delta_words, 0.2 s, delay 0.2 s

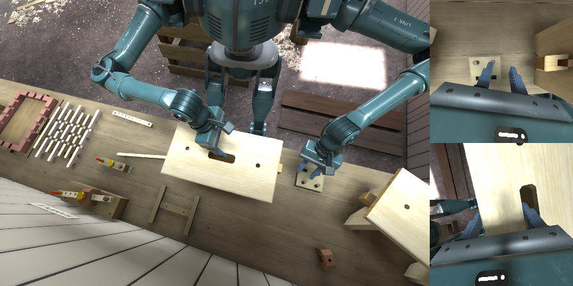R -19 586 218, 41 91 -11, -26 1 -96, 81. L 255 709 138, -20 92 -35, -85 1 52, 36. Base. Camera 826, -9 94 34, 100 9 0

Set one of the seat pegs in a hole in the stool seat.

R right 41 down 9 away 28 tipnear 1 close 10 L right 22 down 32 near 5 tipnear 1 ccw 4 tipleft 1 B500500500
